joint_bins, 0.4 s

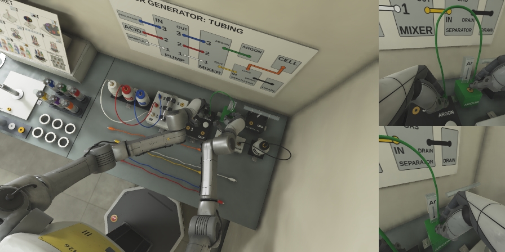R joints 32 6 -32 56 -12 -37 94, 786 -67 95, 32 49 -81, 86 -51 4, 1, tips 17 38 134, 17 62 135, 7 48 68, -11 47 60. L joints 29 6 -37 61 -7 -34 85, 746 27 78, 24 -52 -82, -94 -34 -5, 0, tips 16 -38 135, 17 -61 136, 7 -48 68, -11 -47 60. Torso joints 922. Base. Camera 409 -96 1231, 19 14 -97, 58 -81 0

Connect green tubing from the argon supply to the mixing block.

128 126 129 122 125 133 130 0 128 128 128 128 128 128 128 128 128 128 128 128 129 127 128 123 130 131 128 0 128 128 128 128 128 128 128 128 128 128 128 128 128 128 128 128
